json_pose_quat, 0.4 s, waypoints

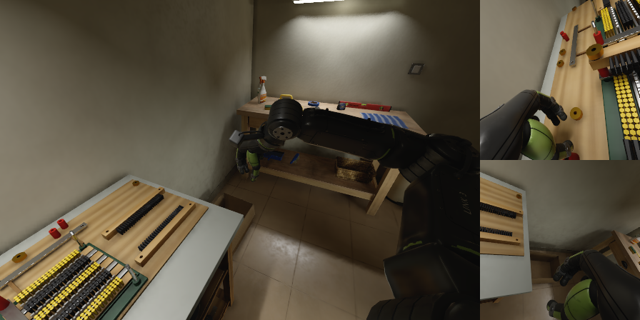R 467 -283 262, -1 0 -100, 100 0 -1, 30, tips 15 24 124, 24 69 125, 6 69 125, -10 40 66, -21 39 59. L 465 603 84, -1 -1 -100, -92 40 0, 31, tips 15 -24 124, 24 -70 125, 6 -70 125, -10 -40 66, -21 -39 59. Base. Camera 99 -43 590, 73 -42 -54, -50 -87 0
{"right": {"position": [0.467, -0.283, 0.262], "rotation": [0.001, -0.707, -0.707, 0.003], "gripper": 0.030, "thumb": [0.015, 0.024, 0.124], "index": [0.024, 0.069, 0.125], "middle": [0.006, 0.069, 0.125], "ring": [-0.010, 0.040, 0.066], "little": [-0.021, 0.039, 0.059]}, "left": {"position": [0.465, 0.603, 0.084], "rotation": [0.005, 0.548, -0.837, 0.002], "gripper": 0.031, "thumb": [0.015, -0.024, 0.124], "index": [0.024, -0.070, 0.125], "middle": [0.006, -0.070, 0.125], "ring": [-0.010, -0.040, 0.066], "little": [-0.021, -0.039, 0.059]}, "base": [0.000, 0.000, 0.000]}

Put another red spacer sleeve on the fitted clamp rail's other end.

{"right": {"position": [0.467, -0.284, 0.262], "thumb": [0.015, 0.025, 0.124]}, "left": {"position": [0.451, 0.641, 0.060], "rotation": [0.001, 0.548, -0.837, 0.000], "gripper": 0.032, "thumb": [0.014, -0.023, 0.124], "index": [0.024, -0.071, 0.125], "little": [-0.022, -0.039, 0.058]}}
